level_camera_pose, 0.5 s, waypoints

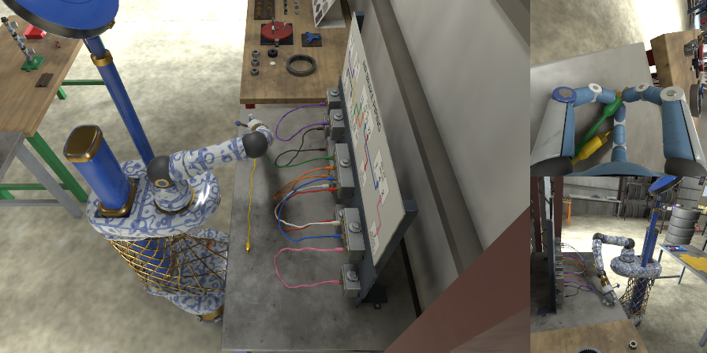R -106 1284 1254, -22 61 76, 75 -39 54, 12, tips 0 -14 130, 13 7 132, -12 8 131. Base. Camera 1305, -2 81 59, 100 3 0
R474821564478561576575461554012t500500500i500500500m500500500 B500500500

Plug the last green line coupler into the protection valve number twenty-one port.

R474818564480559578577460550000t500503498i497499498m504495496
